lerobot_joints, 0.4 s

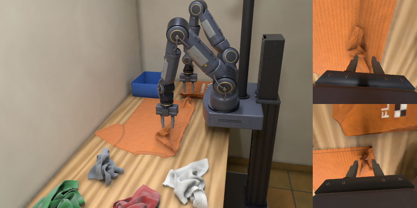R joints -20 35 -35 135 -3 11 85, 306 -239 95, 0 0 -100, -100 1 0, 41. L joints 4 36 -4 128 -55 22 -46, 344 226 79, 0 0 -100, -100 1 0, 41. Torso joints 571. Base. Camera 26 1501 809, 26 -87 -41, -96 -26 -5
{"right_j1.pos": -20.2, "right_j2.pos": 35.3, "right_j3.pos": -34.7, "right_j4.pos": 135.3, "right_j5.pos": -3.2, "right_j6.pos": 11.2, "right_j7.pos": 85.2, "right_grip.pos": 37, "left_j1.pos": 4.2, "left_j2.pos": 36.4, "left_j3.pos": -3.7, "left_j4.pos": 128.0, "left_j5.pos": -54.6, "left_j6.pos": 21.8, "left_j7.pos": -45.6, "left_grip.pos": 37, "t1.pos": 571.1, "forward.pos": 0.0, "left.pos": 0.0, "turn_left.pos": 0.0}

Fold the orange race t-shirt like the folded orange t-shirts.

{"right_j1.pos": -16.6, "right_j2.pos": 39.3, "right_j3.pos": -31.9, "right_j4.pos": 135.3, "right_j5.pos": -2.3, "right_j6.pos": 6.8, "right_j7.pos": 84.5, "right_grip.pos": 37, "left_j1.pos": 2.7, "left_j2.pos": 40.3, "left_j3.pos": -7.0, "left_j4.pos": 127.1, "left_j5.pos": -57.7, "left_j6.pos": 18.2, "left_j7.pos": -42.5, "left_grip.pos": 33, "t1.pos": 571.1, "forward.pos": 0.3, "left.pos": 0.0, "turn_left.pos": 0.0}
